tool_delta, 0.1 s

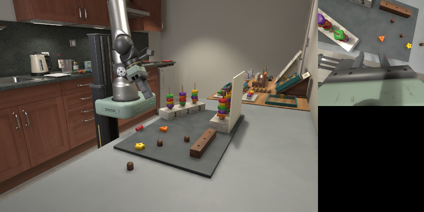R -46 185 788, 43 87 -24, -22 -16 -96, 42. Base. Camera 314, 0 28 96, 100 2 0

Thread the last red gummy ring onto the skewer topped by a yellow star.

R488510507496509499500 B500500500
